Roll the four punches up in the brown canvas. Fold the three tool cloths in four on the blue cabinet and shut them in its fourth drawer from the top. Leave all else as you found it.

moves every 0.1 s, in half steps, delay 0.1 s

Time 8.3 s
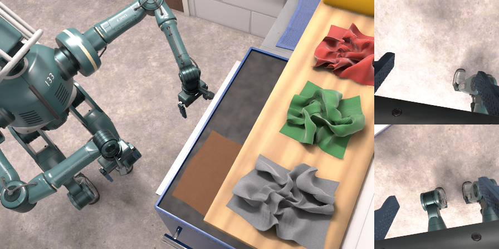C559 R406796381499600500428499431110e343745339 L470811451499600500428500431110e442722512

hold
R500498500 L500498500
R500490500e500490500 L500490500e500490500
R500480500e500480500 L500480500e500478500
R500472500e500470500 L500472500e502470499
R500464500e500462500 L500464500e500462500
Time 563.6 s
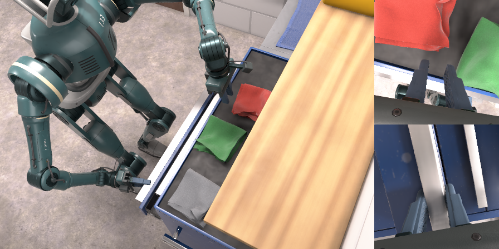C559 R422838381598500482500400499024e343771366 L503739411516598493458500409022e481695488

R463498524
R463498524
R464498526
R464496526496498500500
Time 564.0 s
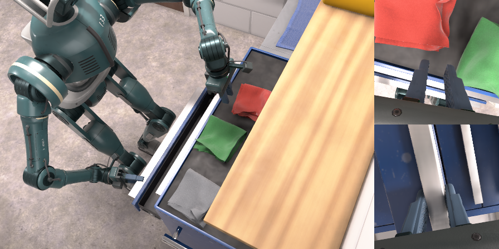C559 R415838386598500482500400499024e339771367 L503739411516598493458500409022e481695488

R464496526e490500503
R464496526
R466496525
R466496525
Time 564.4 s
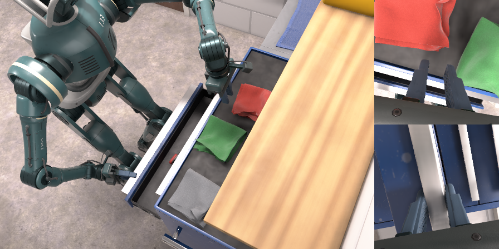C559 R407838390598500482500400499024e337771368 L503739411516598493458500409022e481695488

R471496522
R480496517
R490496511
hold
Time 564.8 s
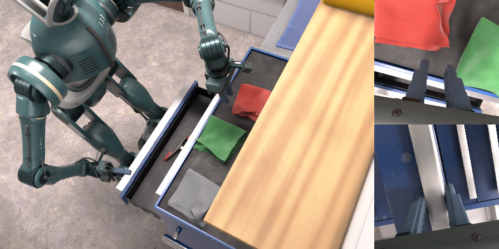C559 R403838392598500482500400499024e335771369 L503739411516598493458500409022e481695488

R499496505
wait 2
R497498506
R492498507
R489498509
R489498509
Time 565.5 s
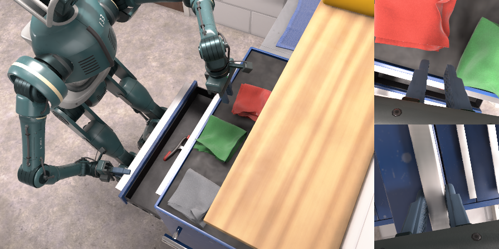C559 R402838393598500482500400499024e334772369 L503739411516598493458500409022e481695488

R487498510
R487498510
R487498510
R487500510
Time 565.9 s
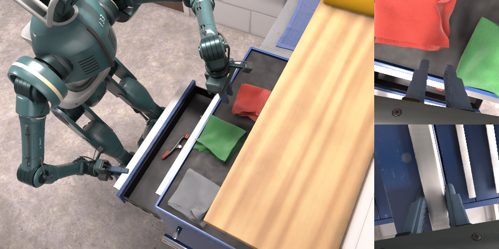C559 R400838394598500482500400499024e333772370 L503739411516598493458500409022e481695488

R487500510
R487500510
R487500510
R487500510
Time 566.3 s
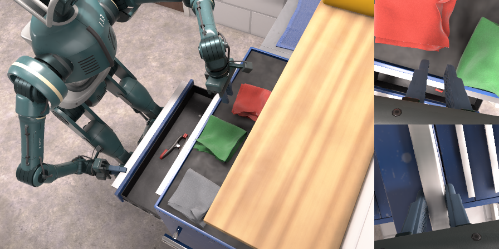C559 R397838395598500482500400499024e332772370 L503739411516598493458500409022e481695488

R487500510
R487500510
R486500508
R486500508497498499500
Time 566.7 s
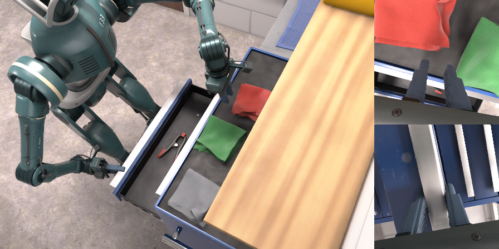C559 R396838396598500482500400499024e332772371 L503739411516598493458500409022e481695488

R488500507
R490500506
hold
hold
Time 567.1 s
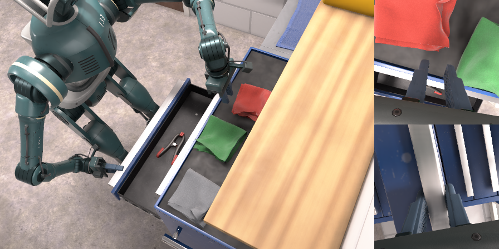C559 R394838397598500482500400499024e331772371 L503739411516598493458500409022e481695488

hold
R497500502497498499524
R498500501
hold
hold
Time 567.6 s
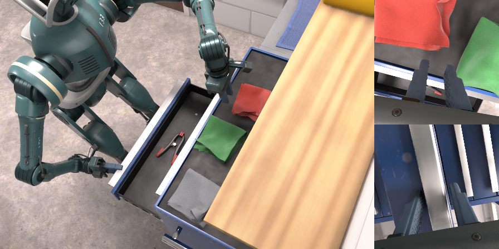C559 R394838397598500482500400500046e331772371 L503739411516598493458500409022e481695488

hold
hold
R491500505
R482500508
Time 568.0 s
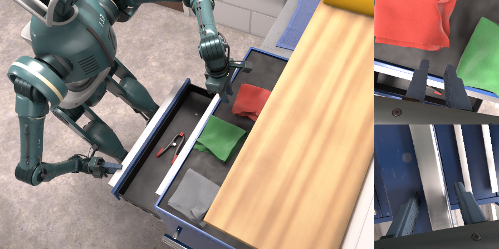C559 R393838398598499482499400500048e331772372 L503739411516598493458500409022e481695488

R473500509
R469500506500502500503 L503500501498500501500
R471500503
R478498499502500503500 L504502502
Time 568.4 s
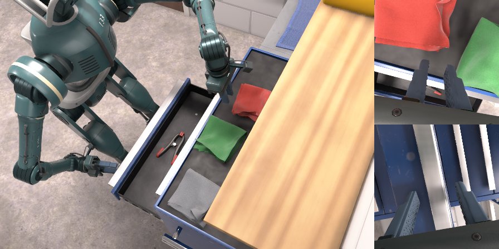C559 R387838399598500482500400500051e328772373 L503739411516598492458500409022e482695489

R485490490505502513500
R488480484504506523497 L504500502
R492462479504506528500 L505500504
R494444478505506529496e479424440 L507502505499500503500
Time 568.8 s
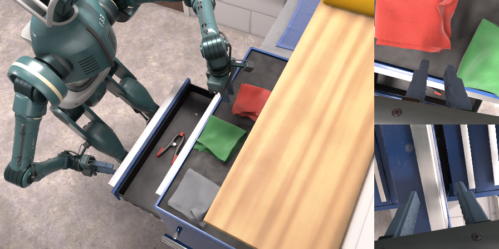C559 R384833396596515479515401496048e324763365 L504739411516598492458500409022e482695489

R492440479506506531500 L507502505
R492444479507508528500 L507502505500502500500
R496454481511510523500 L506500503
R502466483517512520500 L506500503
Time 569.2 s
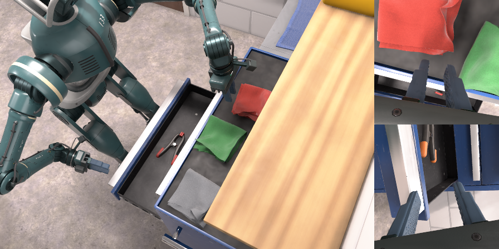C559 R382822391589538475536408488047e319746355 L506740412515599492457499410022e482696490

R509474479521516516500 L506502503498500501500
R514476476521518513500 L506502503498500501503
R519480473521518513500 L506500503
R522482471521518513497 L505500504
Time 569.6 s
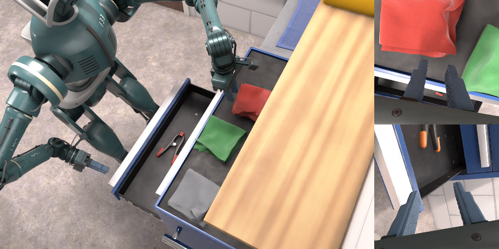C559 R386816385579554471545417466047e318736351 L507740413515599491457498410025e483696491

R528484468521518513500 L505502504
R532486467522518515500 L505502501
R532486467521518516500 L505500501498502501500
R534486466520518514500 L505500504
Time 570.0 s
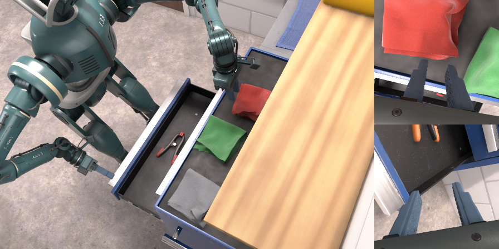C559 R392813379569566471547428449044e318728349 L508740414514599490456498410025e483697491

R536486467521518513500 L505500504
R537486469522518515500 L506500503
R536484467522518515500 L506502503
R537482469522518515500 L507502505
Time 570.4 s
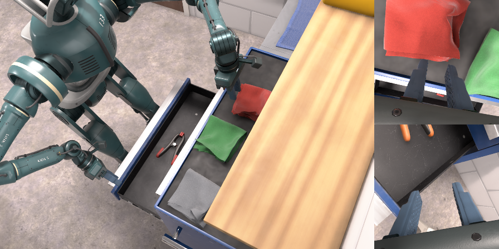C559 R400809372558577475546443432044e320724347 L510740415514599490456497410025e483697492

R535480473522520515500 L507500505
R534478475522520515500 L507500505
R532474479521520516500 L507502505498502501500
R531468482520522514497 L507502505498502501503
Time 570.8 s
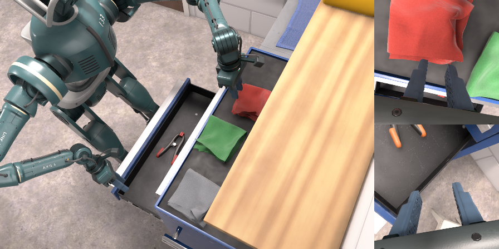C559 R409804366546587481540460418044e323723346 L511741416514598489455497411025e484697493

R531458486518524511500 L507502505
R531450489514528508500 L509502504
R533442493512530509500 L510502506498500501500
R534434494512528509500 L511502507498502501500
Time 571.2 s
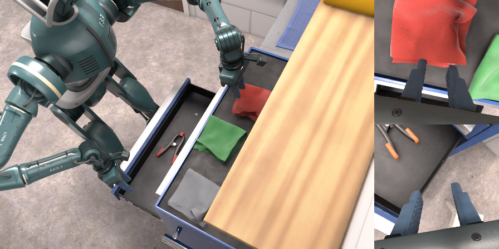C559 R416792364535592483525473407041e329725344 L513741417513598489455496411028e484698494

R534430499512528509500e549504485 L512502509
R537428499512528509500 L514502508
R539426500512528509500 L514502508498500501500
R540428502514528508497 L513504506498502501500
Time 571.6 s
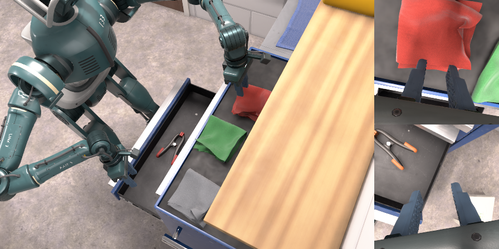C559 R425774364524596486504485401040e341727341 L517741419512598488454495411028e484699495

R542430501513530506500 L514504508
R545434497511530507500 L514502508497502499503
R547434498507530505500 L515502510
R553430499505530504500e583480503 L518504511
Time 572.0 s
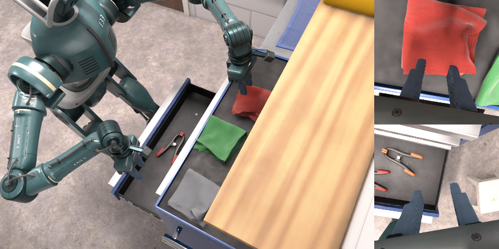C559 R434760364517598489484492402038e358726340 L519742420512598486453493412031e485700497

R555428498504530502500e579458505 L519504512498502501500
R557432499503532501500e568438505 L519504512
R559444498503532501500e562434508 L518502511
R560454495504530502500e559442514 L518502511498502501503e501502502
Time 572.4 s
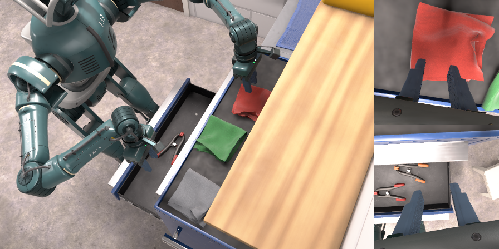C559 R447745363512599488461493408038e374714341 L524743423512598485452493412031e486701498

R559472491502522503500e557464518 L517502509e501498506
R560490488501514502500e551476519 L515502510498500501500
R560502484499508503500e550482522 L514502508498500501500
R561504481 L514504508
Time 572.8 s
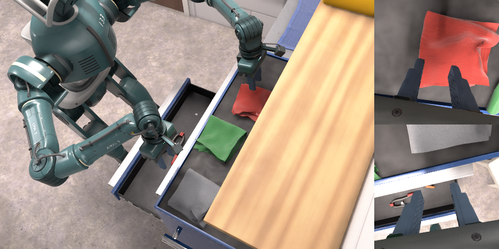C559 R460742361507599488450493414038e386708346 L527743425511598484452491413034e486701500

R562504480497500502500 L514504508498502501500
R564508479498500504500 L512502509
R566512478498500504500 L511502507
R564516474 L510502506500502500500
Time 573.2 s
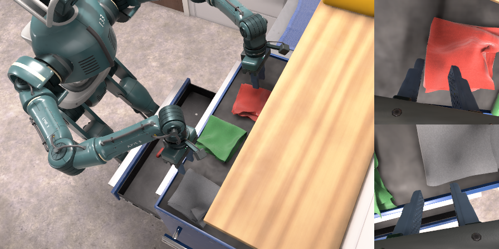C559 R474743356504599486450490414038e399707354 L530744427510598483451490413034e486702500

R551516477498498501500 L508502502
R537514483 L506500503
R520508491
hold
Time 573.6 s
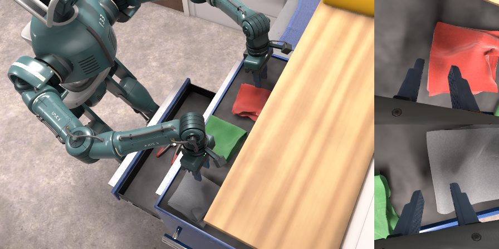C559 R483746353504599486450490414038e407707360 L531744428510598483450490414034e486702500

hold
hold
L499506498498498501500
L500514496499498503500
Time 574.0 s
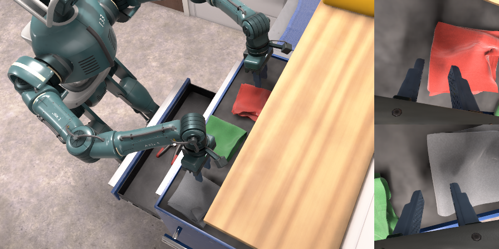C559 R483746353504599486450490414038e406707360 L531745427510598482451489414034e486702500

L501522495501496502500
L500526493501494502500
L500528493502494503500
L500526493502494503500
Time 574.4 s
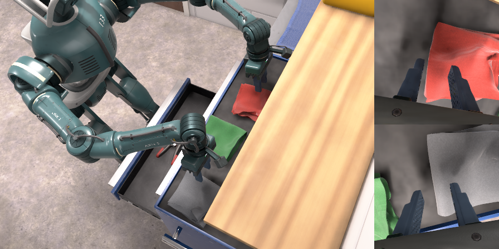C559 R483746353504599486450490414038e406707360 L531750426508598484454489412034e486705498

L500522496
L501516497500498500500
L501508497500498500500
hold
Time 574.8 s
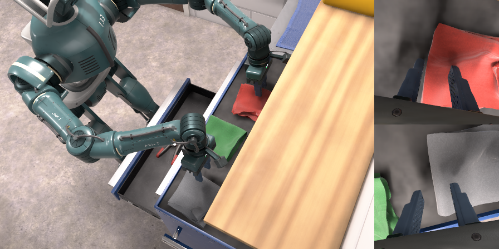C559 R483746353504599486450490414038e406707360 L531754425508598484456489411034e486706496

hold
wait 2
L501500502
L501502502
L500506500
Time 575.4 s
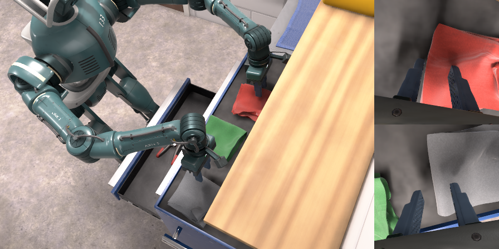C559 R483746353504599486450490414038e406707360 L531754425508598484456489411034e486707497

L500506500
L500506500
L500506500
L500508500
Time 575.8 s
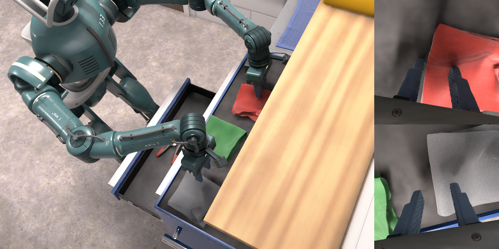C559 R483746353504599486450490414038e406707360 L531755425508598484456489411034e486707497

L500508500
L501506502
L499506503
L498506501
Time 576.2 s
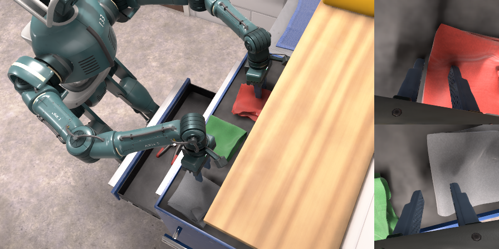C559 R483746353504599486450490414038e406707360 L531757426508598484456489411034e486708497

L500506500
L500500500
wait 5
L500502500
L500506500
L500508500
L500510500
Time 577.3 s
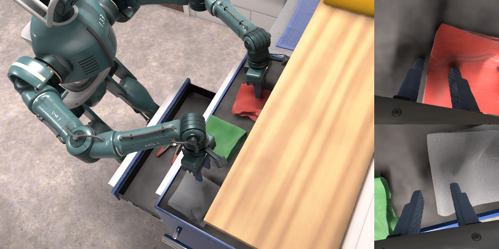C559 R483746353504599486450490414038e406707360 L531757426508598484456489411034e486708497

L499512498501500502500
hold
hold
hold
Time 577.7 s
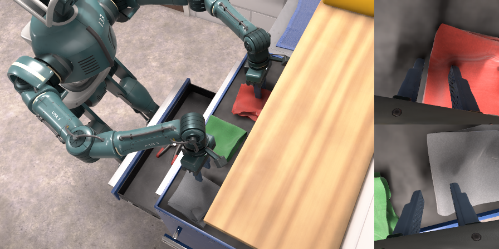C559 R483746353504599486450490414038e406707360 L531757426508598485456490411034e486708497

L499510498498500501497
hold
L499510494499500503497
hold
L497510490498502501495
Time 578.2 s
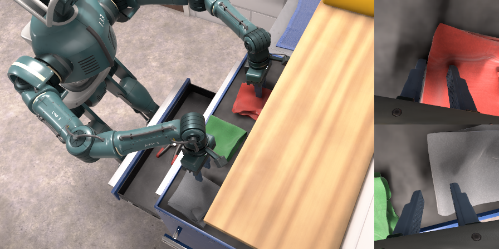C559 R483746353504599486450490414038e406707360 L532757426508599485457490410030e486708496

L494510490
L495510491498500501493
L495510491
L497510495498500501497
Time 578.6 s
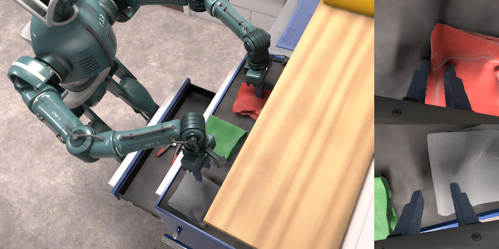C559 R483746353504599486450490414038e406707360 L531757425508599485456490411019e486708496

hold
L501510497501500502495
L500512496
L498512497500500500495
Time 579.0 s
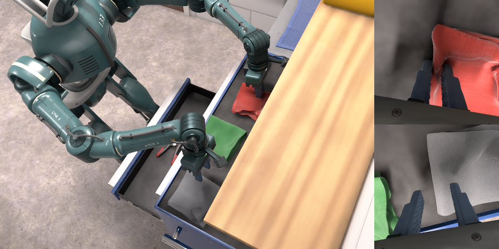C559 R483746353504599486450490414038e406707360 L531757424508598484456489411014e486708495

L498510497
L498512497503500501494
L498512497503500501494
L498512497
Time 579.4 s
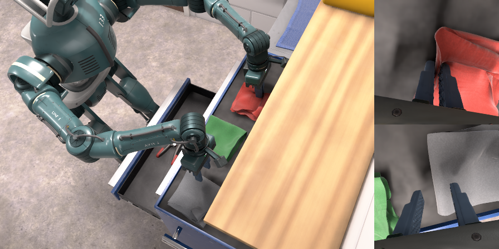C559 R483746353504599486450490414038e406707360 L530757423508598484457489411007e486708495

L498512497
L497512495
hold
L499510498
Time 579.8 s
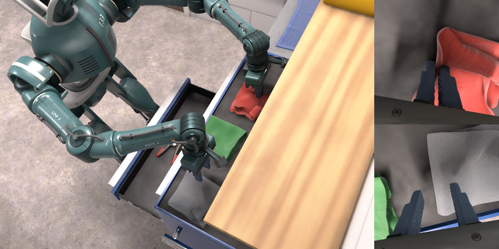C559 R483746353504599486450490414038e406707360 L530757423508598484456489411007e486708495

hold
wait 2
L499504498
L499498498
L496490498500502500490
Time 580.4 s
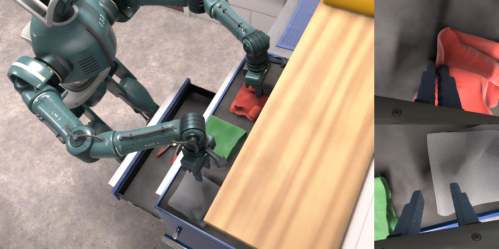C559 R483746353504599486450490414038e406707360 L530756423508598485456489411005e485708494

L494480497502502499500
L491472496502500496500
L489466493502500496500
L488460491502502496500
